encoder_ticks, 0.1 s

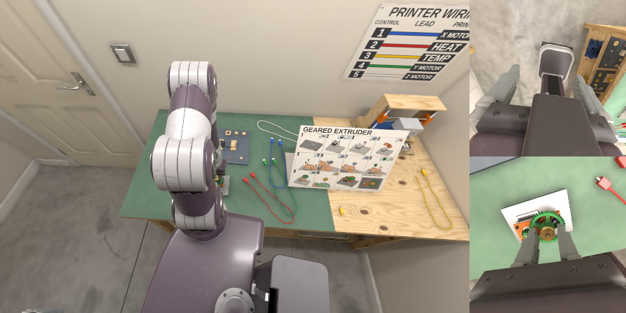R joints 80 9 59 112 -84 0 -87, 99 -407 949, 0 0 -100, -100 -2 1, 33. L joints -7 2 45 98 0 35 7, 387 145 1072, 0 0 -100, 0 -100 0, 94. Torso joints 833. Base. Head -79 58. Camera -46 -69 1694, 10 -52 -85, -98 -18 0
2956,2145,2716,3328,1088,2051,1060,33,1963,2074,2558,3163,2049,2446,2132,94,833,0,0,2048,1144,2710

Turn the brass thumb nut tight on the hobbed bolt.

2957,2151,2712,3326,1090,2052,1062,0,1963,2074,2558,3163,2049,2446,2133,94,833,0,0,2048,1145,2710
